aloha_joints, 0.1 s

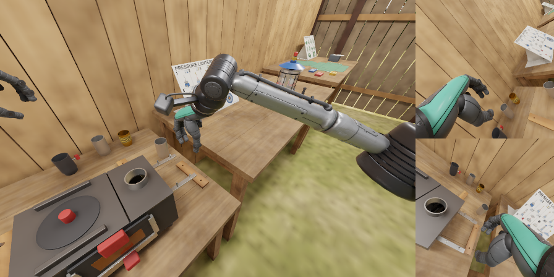R joints 98 28 -71 102 67 -79 35, 541 28 262, -4 -4 -100, 80 60 -6, 46, tips 15 16 124, 24 77 126, 6 78 125, -10 41 66, -21 40 59. L joints 98 99 -66 117 73 -44 28, 559 421 375, 47 0 -88, -88 0 -47, 34, tips 15 -22 124, 24 -72 126, 6 -71 125, -10 -40 66, -21 -39 60. Torso joints 147. Base. Head -3 23. Camera 207 -5 537, 79 -5 -61, -5 -100 1
[1.708, 1.720, -1.146, 2.036, 1.279, -0.773, 0.486, 0.36, 0.015, -0.022, 0.124, 0.024, -0.072, 0.126, 0.006, -0.071, 0.125, -0.010, -0.040, 0.066, -0.021, -0.039, 0.060, 1.709, 0.483, -1.242, 1.782, 1.177, -1.378, 0.607, 0.48, 0.015, 0.016, 0.124, 0.024, 0.077, 0.126, 0.006, 0.078, 0.125, -0.010, 0.041, 0.066, -0.021, 0.040, 0.059, 0.147, 0.000, 0.000, 0.000, -0.051, 0.401]

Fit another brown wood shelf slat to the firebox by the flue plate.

[1.708, 1.721, -1.146, 2.037, 1.279, -0.772, 0.487, 0.36, 0.015, -0.022, 0.124, 0.024, -0.071, 0.126, 0.006, -0.071, 0.125, -0.010, -0.041, 0.066, -0.021, -0.039, 0.060, 1.710, 0.483, -1.242, 1.782, 1.177, -1.379, 0.608, 0.48, 0.015, 0.016, 0.124, 0.024, 0.077, 0.126, 0.006, 0.077, 0.125, -0.010, 0.041, 0.066, -0.021, 0.040, 0.059, 0.147, -0.001, 0.004, -0.033, -0.052, 0.401]
